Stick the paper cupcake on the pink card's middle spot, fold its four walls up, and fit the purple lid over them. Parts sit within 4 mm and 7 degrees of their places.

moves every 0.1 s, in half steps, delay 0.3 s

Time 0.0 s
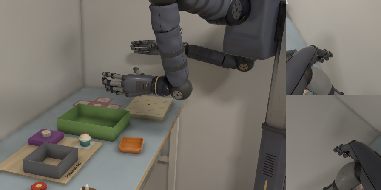C519 R500584669426494433433503574096t515488623i521606624m504606625r487607622l472604602e628601662 L485579529447496585585493552096t515512623i521394624m504394625r487393622l472396602e516509486

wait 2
B502500500
B504500500
B506500500
B508500500
B509500500
B509500500
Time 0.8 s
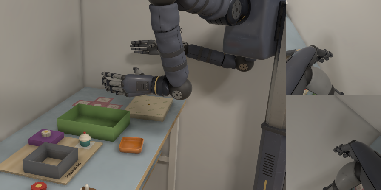C519 R500584669426494433433503574096t515488623i521606624m504606625r487607622l472604602e627601663 L484579530447496585585493552096t515512623i521394624m504394625r487393622l472396602e514509487

B509500500
B510500500
B509500500
B508500500
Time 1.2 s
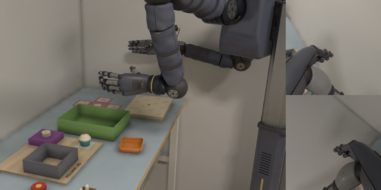C519 R496584672426494433433503574096t515488623i521606624m504606625r487607622l472604602e624601666 L481579533447496585585493552096t515512623i521394624m504394625r487393622l472396602e511509490

B507500500
B505500500
B503500500
hold
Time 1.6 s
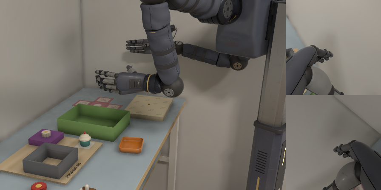C519 R494584675426494433433503574096t515488623i521606624m504606625r487607622l472604602e621601669 L478579535447496585585493552096t515512623i521394624m504394625r487393622l472396602e509509492

hold
hold
hold
hold
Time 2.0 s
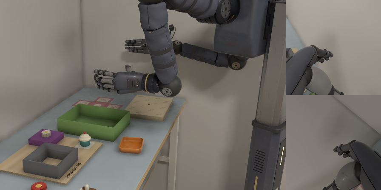C519 R493584675426494433433503574096t515488623i521606624m504606625r487607622l472604602e621601669 L478579536447496585585493552096t515512623i521394624m504394625r487393622l472396602e508509493

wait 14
Li501500500r500508501l500501501
Li502500500m501500500r500538496l502520507
Lm502500500r502563471l505552499
Li502500500r502555450l507563472
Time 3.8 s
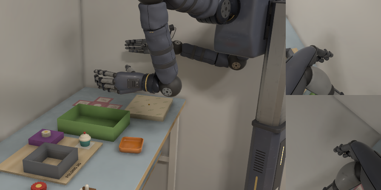C519 R493584675426494433433503574096t515488623i521606624m504606625r487607622l472604602e621601669 L478579536447496585585493552096t515512623i521394624m504394625r487394622l472396602e508509493

Lr502529450l505544452
Lr501506471l502515459
Ll500500480
hold
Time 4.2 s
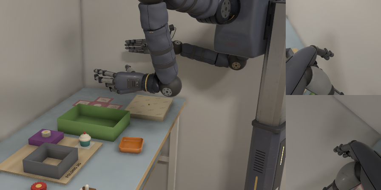C519 R493584675426494433433503574096t515488623i521606624m504606625r487607622l472604602e621601669 L478579536447496585585493552096t515512623i524395624m506394625r489460577l479461580e508509493

L497504504509496496500t500492501i500511501m500508500r500500498l501500498
L492514511523492489500t500488501i500515501m500512500
L487522520538486482500t500488501i500514500m500512500
L483530524549480476500t500487500i500511500m500512500
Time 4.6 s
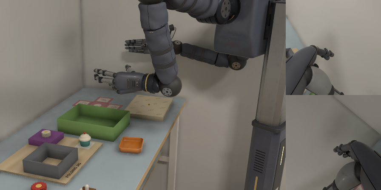C519 R493584675426494433433503574096t515488623i521606624m504606625r487607622l472604602e621601669 L477580536446495584584491553096t515511623i524397625m506395625r490460567l478461560e508510493

L482534527556478473500t500488500i500505500m500512500
L481534529559476471500t500494500i500505500m500505500
L483532528559476471500t500495500i500503500m500505500
L483530528558476474500t500496500m500502500
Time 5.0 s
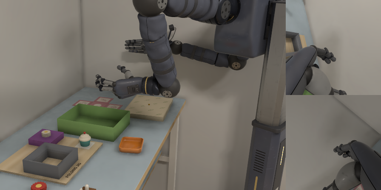C519 R493584675426494433433503574096t515488623i521606624m504606625r487607622l472604602e621601669 L473585540433477571573458555067t515494624i524414625m506411625r490460566l479461560e507519491

L484530530558476474500t501486499i499506500m500507499r500499498l500500498
L485532529558476474500t500496500i500503500m500502500r500499500l500500499
L484530528558476474500t500503500i500499500m501500500r500500501l500500501
L484528528559476476500l500500501
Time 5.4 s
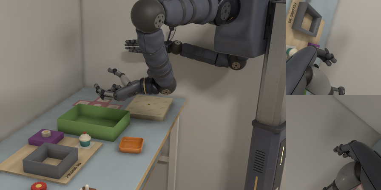C519 R493584675426494433433503574096t515488623i521606624m504606625r487607622l472604602e621601669 L469592546416466543551423538055t515487624i524417625m506417625r490460566l479461559e506530492

L486528527559474476500
L485528525559474476500
L485526525559474476500
L487526524560472478500
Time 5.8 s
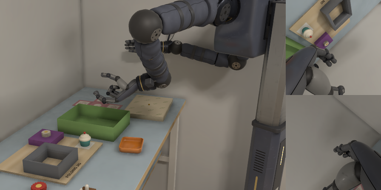C519 R493584675426494433433503574096t515488623i521606624m504606625r487607622l472604602e621601669 L465598550405471511530405506058t515489624i524417625m507417625r490460566l478461560e505537494

L489526523558470478500
L488524521558470478500
L489524519558470478500
L491526518558470478500
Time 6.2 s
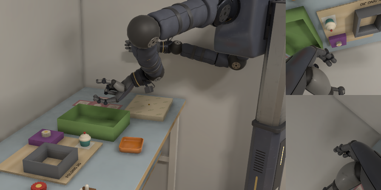C519 R493584675426494433433503574096t515488623i521606624m504606625r487607622l472604602e621601669 L462605555403490480516407467058t515490624i524416625m507417625r490460566l478461560e503540496

L493526517557468481500
L492524515557466481500
L494524514557464481500
L496526511556464482500
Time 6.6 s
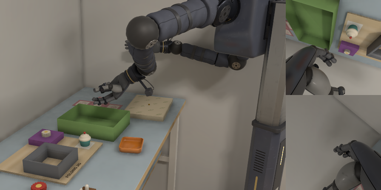C519 R493584675426494433433503574096t515488623i521606624m504606625r487607622l472604602e621601669 L460612558411519459515427433058t515490624i524416625m507417625r490460566l478461560e503540497

L497526508555464480500
L495526507557464479500
L495526507557464481500
L494530505556464482500
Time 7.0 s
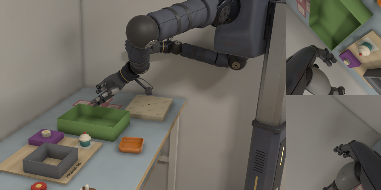C519 R493584675426494433433503574096t515488623i521606624m504606625r487607622l472604602e621601669 L459619560429551452528458414058t515490624i524416625m507417625r490460566l478461560e503539497

L490540503556464482500
L484554499556464482500
L481560493546470484500
L480556490526482490500
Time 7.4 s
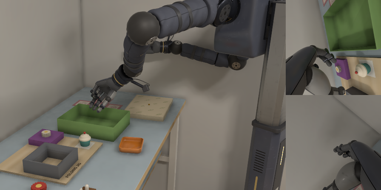C519 R493584675426494433433503574096t515488623i521606624m504606625r487607622l472604602e621601669 L458627562450578463549490413058t515490624i524416625m507417625r490460566l478461560e504537495

L485540492513492496500
L496518495
L500502500
hold
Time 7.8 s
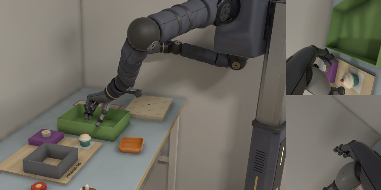C519 R493584675426494433433503574096t515488623i521606624m504606625r487607622l472604602e621601669 L455639561462589476562505421058t515490624i524416625m507417625r490460566l478461560e504542496

hold
L489522492
L481546485e498526510
L478556482
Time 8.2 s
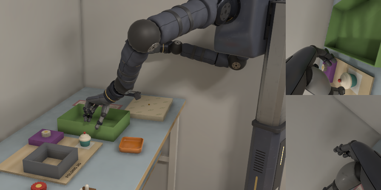C519 R493584675426494433433503574096t515488623i521606624m504606625r487607622l472604602e621601669 L455640561462589476562505421058t515490624i524416625m507417625r490460566l478461560e504542496

L474554484
L480550485
L486538489
L493520495
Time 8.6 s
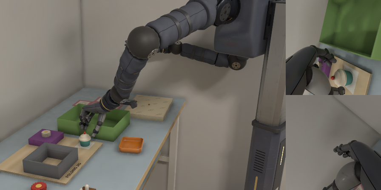C519 R493584675426494433433503574096t515488623i521606624m504606625r487607622l472604602e621601669 L450651557462589476562505421058t515490624i524416625m507417625r490460566l478461560e504550499

hold
hold
hold
hold
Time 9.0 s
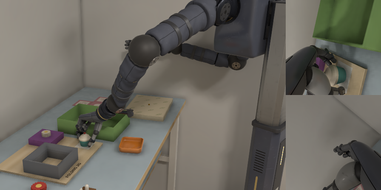C519 R493584675426494433433503574096t515488623i521606624m504606625r487607622l472604602e621601669 L448656556462589476562505421058t515490624i524416625m507417625r490460566l478461560e505554500

Lt500495500i500504500m500504500
Lt500494500i500505500m500505500
Lt500494500i500505500
Lt500495500i500505500m500505500
Lt500496500i500505500m500505500
Lt500496500i500505500m500505500
Lt500501500i500505500m500505500
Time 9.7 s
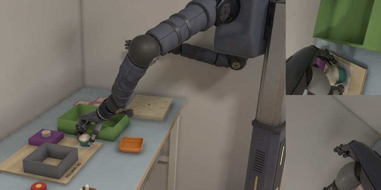C519 R493584675426494433433503574096t515488623i521606624m504606625r487607622l472604602e621601669 L448656556462589476562505421048t515484624i524421625m507421625r490460566l478461560e505554500

Li500505500m500505500
L500500500i500505500m500505500
Li500505500m500499500
Li500505500
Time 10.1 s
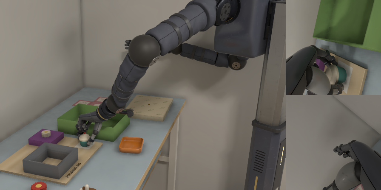C519 R493584675426494433433503574096t515488623i521606624m504606625r487607622l472604602e621601669 L448656556462589476562505421041t515483624i524427625m507427625r490460566l478461560e505554500

Li500503500
Lt500496500i500501500m500503500r500500499l501500499
Lr500500498l501500498
L500496500t500495500
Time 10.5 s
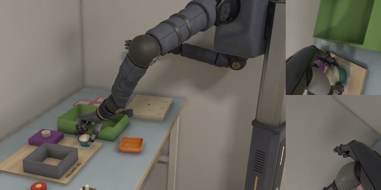C519 R493584675426494433433503574096t515488623i521606624m504606625r487607622l472604602e621601669 L448656556462589476562505421040t515485624i524432626m507428625r490460566l478461560e505554500

L500474500i500502499m500503499r500499498
L499448503
L501432515500502500500l500499499
L501426529499504498500m500501500r500500499
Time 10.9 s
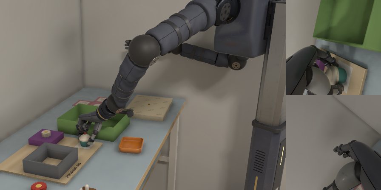C519 R493584675426494433433503574096t515488623i521606624m504606625r487607622l472604602e621601669 L448655556462589476562505421038t515483625i524431626m507430626r490460565l479461558e504552499

L499438554499508498500
L498456579500512500500
L498476597500514500500
L498492606500516500500
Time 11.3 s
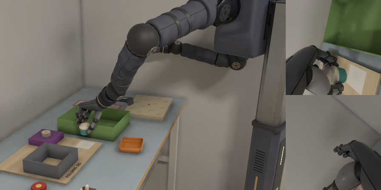C519 R493584675426494433433503574096t515488623i521606624m504606625r487607622l472604602e621601669 L448641560462589477560505420037t515483625i524432625m507431625r490459563l479460557e503543498

L497500608500516500500
L499500607500516500500e477546558
L499500607500516500500e475540563
L497500608503518501500e478538569
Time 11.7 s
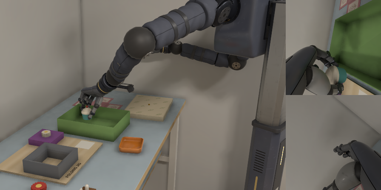C519 R493584675426494433433503574096t515488623i521606624m504606625r487607622l472604602e621601669 L447636582460589481551505414037t515483625i524432625m507431625r490459563l479460557e499553506

L499500607503518501500
L499498607500516500500
L499498607500516500500
L499500607500516500500
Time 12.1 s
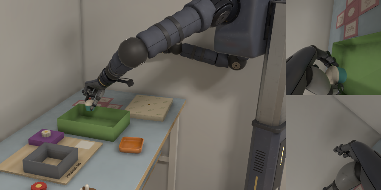C519 R493584675426494433433503574096t515488623i521606624m504606625r487607622l472604602e621601669 L446637606457590487539505408036t515483625i524432625m507431625r490459563l479460557e494561521

L499500607500516500500
L499500607501516502500
L499498607501516502500
L499500607500516500500
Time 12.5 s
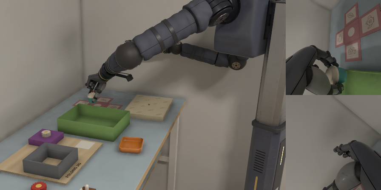C519 R493584675426494433433503574096t515488623i521606624m504606625r487607622l472604602e621601669 L446637630456590492528505404036t515483625i524432625m507431625r490459563l479460557e491567540

L498510601502516499500
L498526592502514499500
L498548570500510500500
L499566545501508502500
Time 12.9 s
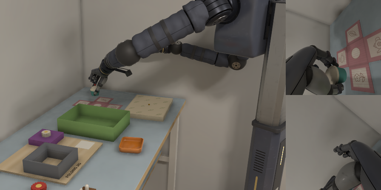C519 R493584675426494433433503574096t515488623i521606624m504606625r487607622l472604602e621601669 L446637654456590497516505401036t515483625i524432625m507431625r490459563l479460557e491568562

L501568520
L502556504
L499532498
L499510498
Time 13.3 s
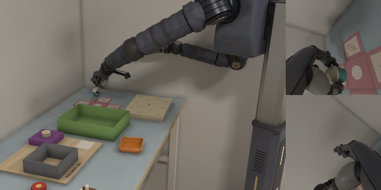C519 R493584676426494433433503574096t515488623i521606624m504606625r487607622l472604602e621601669 L445648668455590501508505400036t515482625i524432625m507431625r490459563l479460557e498571580

hold
hold
L500514500
L499526503
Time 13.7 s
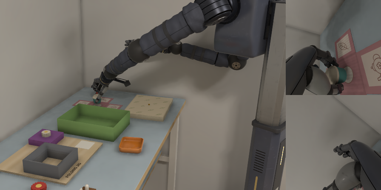C519 R493584675426494433433503574096t515488623i521606624m504606625r487607622l472604602e621601669 L445654668455589501508505400036t515482625i524432625m507431625r490459563l479460557e500572583

L502522504
L501510502
L499508498
L499506498
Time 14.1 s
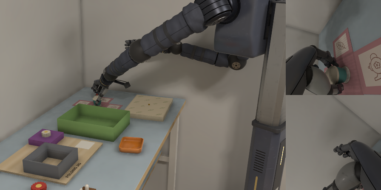C519 R493584675426494433433503574096t515488623i521606624m504606625r487607622l472604602e621601669 L445658668455590501508505400036t515482625i524432625m507431625r490459563l479460557e503573587

Lt501498500i499502500
L500502500
hold
hold
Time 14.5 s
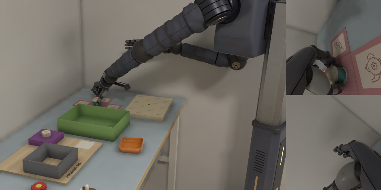C519 R493584675426494433433503574096t515488623i521606624m504606625r487607622l472604602e621601669 L445659669455589501508505400035t515482625i524432625m507431625r490459563l479460557e504573589

hold
L500498500
L500492500
L500482500
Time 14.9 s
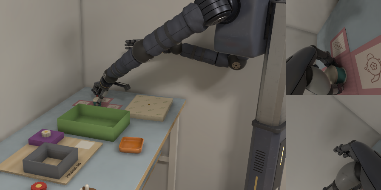C519 R493584675426494433433503574096t515488623i521606624m504606625r487607622l472604602e621601669 L445659669455589501508505400035t515482625i523433625m507431625r490459563l479460557e504573589

L499478498e476486478
L500478500
L500486500
hold
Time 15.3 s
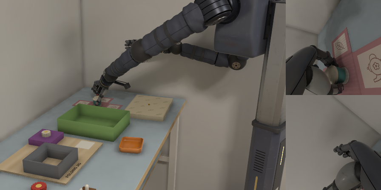C519 R493584675426494433433503574096t515488623i521606624m504606625r487607622l472604602e621601669 L445656668455589501508505400036t515482625i523433626m507431625r490459563l479460557e501572586

hold
hold
L503514501
L505526502
L504522500
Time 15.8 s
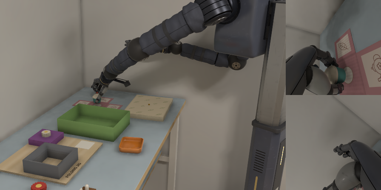C519 R493584675426494433433503574096t515488623i521606624m504606625r487607622l472604602e621601669 L445654668455589501508505400036t515482625i523433626m507431625r490459563l479460557e500571584

L500512500
L499506498
L500504500
hold
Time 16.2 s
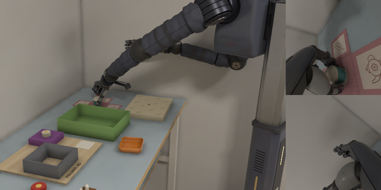C519 R493584675426494433433503574096t515488623i521606624m504606625r487607622l472604602e621601669 L446659669455589501508505400035t515482625i523433626m507431625r490459563l479460557e503572588

Lt500496500i500502500m499503500
hold
hold
Lt499496499
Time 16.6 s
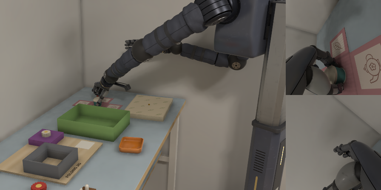C519 R493584675426494433433503574096t515488623i521606624m504606625r487607622l472604602e621601669 L446659669455589501508505400035t515482625i523433626m507431625r490459563l479460557e504573589

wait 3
L500492500
L500484500
L500478500
L502480499
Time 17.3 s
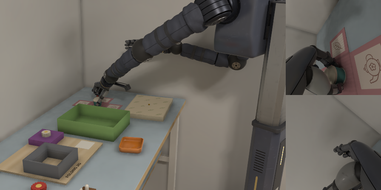C519 R493584675426494433433503574096t515488623i521606624m504606625r487607622l472604602e621601669 L446659669455589501508505400034t515482624i524433626m506432626r490459563l479460557e503572588

L500488500
L500496500
hold
hold
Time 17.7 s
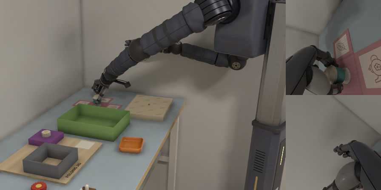C519 R493584675426494433433503574096t515488623i521606624m504606625r487607622l472604602e621601669 L446655669455589501508505400034t514481624i524433626m506432626r490459563l479460557e500571585

L502514499i500503499
L502526499t501496499r500500499l500500499
L503522501t501494499i500504499m501503499
L501510502r500500498
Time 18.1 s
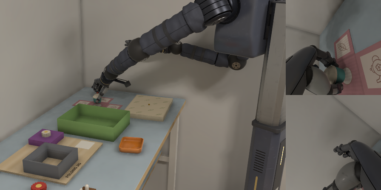C519 R493584675426494433433503574096t515488623i521606624m504606625r487607622l472604602e621601669 L446655669455589501508505400033t514481624i524433626m506432626r490459563l479460557e501572585

L500506500
L500504500
Ll501500499
hold
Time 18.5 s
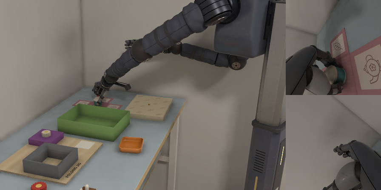C519 R493584676426494433433503574096t515488623i521606624m504606625r487607622l472604602e621601669 L446659669455589501508505400032t515481624i524434625m507433625r490459562l478460556e504573589

hold
hold
hold
hold
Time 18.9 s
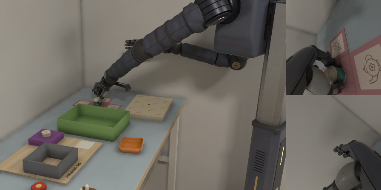C519 R493584675426494433433503574096t515488623i521606624m504606625r487607622l472604602e621601669 L446660669455589501508505400032t515481624i524435625m507434625r490460561l479460555e504573589

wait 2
L500494500
L499486498
L500478500
L500478500e481486483
L500486500
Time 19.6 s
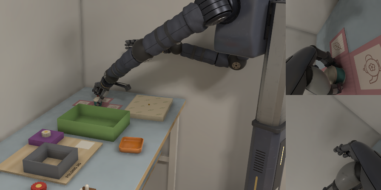C519 R493584675426494433433503574096t515488623i521606624m504606625r487607622l472604602e621601669 L446659669455589501508505400032t515481624i524435625m507434625r490460561l479460555e502572587

hold
hold
hold
L500482500t502495500r500499500
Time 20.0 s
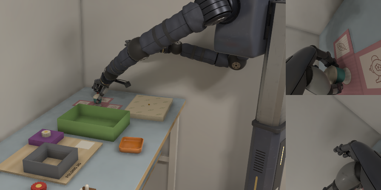C519 R493584675426494433433503574096t515488623i521606624m504606625r487607622l472604602e621601669 L446655669455589501508505400031t515480624i524435625m507434625r490460561l479460555e500571585

L499470498
L497492499
L500528500
L503540501
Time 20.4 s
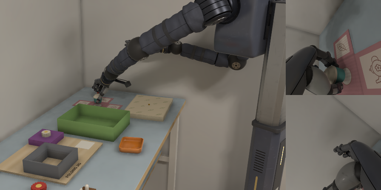C519 R493584675426494433433503574096t515488623i521606624m504606625r487607622l472604602e621601669 L446653669455589501508505400031t515480624i524435625m507434625r490459561l479460555e498569582

L501534502
L500518500
hold
L499500498
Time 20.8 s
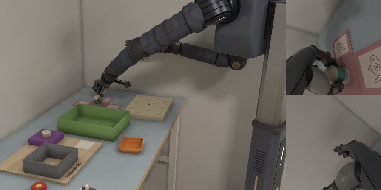C519 R493584675426494433433503574096t515488623i521606624m504606625r487607622l472604602e621601669 L446658669455590501508505400031t516480624i524435625m507434625r490459561l479460555e502572588

hold
Lt499496499
Li499502500
Lt500499500i500501500m500501500
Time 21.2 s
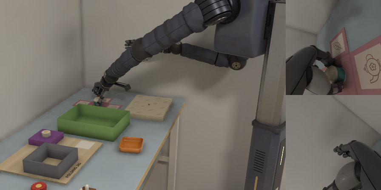C519 R493584675426494433433503574096t515488623i521606624m504606625r487607622l472604602e621601669 L446659669455589501508505400031t516480624i524435625m507434625r490459561l479460555e503572589

Lt501501500i500499500m500499500
Lt501502500i500498500m500498500
Lt501503500i500496500m500496500
Lt500504500i500495500m500495500
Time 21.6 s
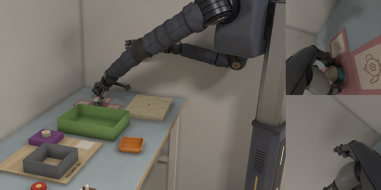C519 R493584675426494433433503574096t515488623i521606624m504606625r487607622l472604602e621601669 L446659669455589501508505400032t515481624i524434626m507434625r490459561l479460555e503572589

Lt500511500i500485500m500486500r500500502l500500502
Lt499507500m500487500l500501502
Lt499504500l500501503
Lt499499500r500500502
